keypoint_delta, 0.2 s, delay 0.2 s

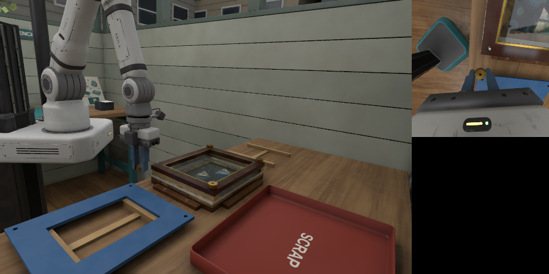R -183 278 665, 0 100 0, 89 0 -45, 25. Base. Camera 351, 1 26 97, 100 -5 0

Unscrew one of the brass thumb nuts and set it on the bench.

R501557499521499489477500511 B500500500
